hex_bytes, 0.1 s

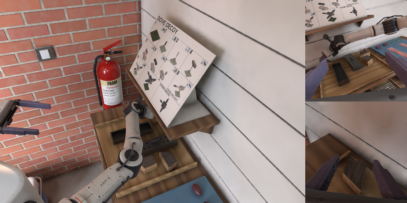R 27 811 896, 43 58 69, 85 0 -53, 74. L -435 605 603, 98 17 5, 4 4 -100, 128. Camera 901, 1 64 76, 100 -2 0

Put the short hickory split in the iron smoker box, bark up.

7ED80181F8008008006B1800800800800800800000
